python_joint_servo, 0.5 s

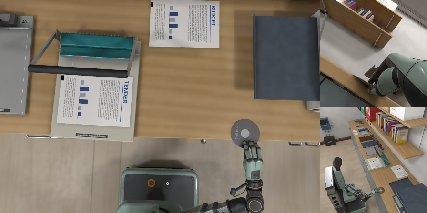R joints 65 111 30 30 95 -68 -73, 462 -350 3, 90 9 -42, 42 5 91, 2, tips 15 38 126, 21 55 127, 4 56 126, -13 54 122. Torso joints 167. Camera 479 -10 1130, 11 1 -99, 3 -100 -1
arm.servo_j([1.126, 1.929, 0.030, 0.030, 1.661, -1.178, -1.272])
arm.gripper.move(0.002)
arm.move_thumb(0.015, 0.038, 0.126)
arm.move_index(0.021, 0.055, 0.127)
arm.move_middle(0.004, 0.056, 0.126)
arm.move_ring(-0.013, 0.054, 0.122)
torso.move(0.167)

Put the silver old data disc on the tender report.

arm.servo_j([1.091, 2.023, 0.044, 0.044, 1.667, -1.116, -1.193])
arm.gripper.move(0.000)
arm.move_thumb(0.017, 0.059, 0.117)
arm.move_index(0.020, 0.040, 0.121)
arm.move_middle(0.005, 0.050, 0.122)
arm.move_ring(-0.013, 0.051, 0.120)
